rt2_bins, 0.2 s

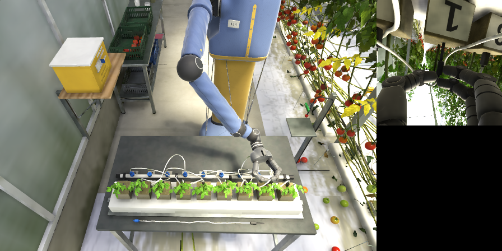R 938 190 997, 93 32 -15, -34 93 -11, 4, tips 0 -16 159, 15 16 161, -15 6 160. Base. Camera 1507 -84 2056, -63 -13 -77, -15 99 -4

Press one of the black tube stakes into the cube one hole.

0 127 127 126 135 125 127 255 128 129 127 128 128 127 128 128 128 128 128 128
